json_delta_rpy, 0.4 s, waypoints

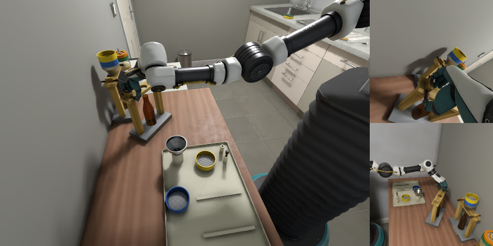R 629 -565 251, 7 -17 -98, 36 -91 19, 45, tips 15 19 124, 21 86 125, 4 72 123, -12 78 122, -28 80 109. Base. Camera 740 25 619, -37 -63 -69, -85 53 -3

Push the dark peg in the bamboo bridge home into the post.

{"arm": {"position": {"x": 1.3, "y": -3.7, "z": 0.9}, "rotation": {"roll": -0.9, "pitch": 0.0, "yaw": 0.1}, "grip": 0.40, "thumb": {"thumb_x": -0.9, "thumb_y": -5.1, "thumb_z": 1.1}, "index": {"index_x": 0.3, "index_y": -11.9, "index_z": -0.7}, "middle": {"middle_x": 0.0, "middle_y": 6.4, "middle_z": 2.2}, "ring": {"ring_x": 0.0, "ring_y": 1.1, "ring_z": 0.0}, "little": {"little_x": 0.0, "little_y": 1.1, "little_z": 0.0}}, "base": {"forward": -0.2, "left": -0.1, "turn_left": 0.0}}
